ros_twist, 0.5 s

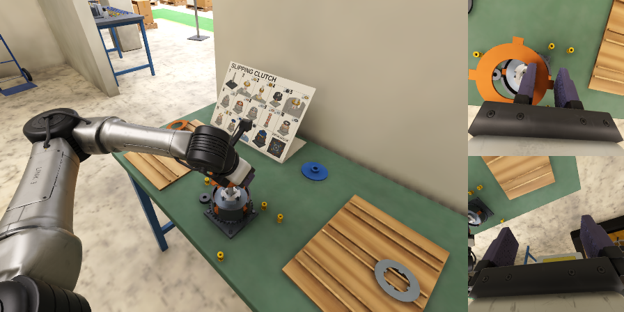R 534 1 437, 0 0 -100, 0 -100 0, 94. L 434 414 195, 56 14 -82, 24 -97 0, 29. Base. Camera 203 72 615, 39 65 -65, 86 -52 0

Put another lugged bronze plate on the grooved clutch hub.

right_twist: {linear: {x: 0.000, y: 0.000, z: 0.000}, angular: {x: 0.00, y: 0.00, z: 0.00}}
right_gripper: {position: 0.094}
left_twist: {linear: {x: 0.000, y: -0.018, z: -0.097}, angular: {x: 0.00, y: 0.00, z: 0.00}}
left_gripper: {position: 0.018}
cmd_vel: {linear: {x: 0.000, y: 0.000}, angular: {z: 0.000}}
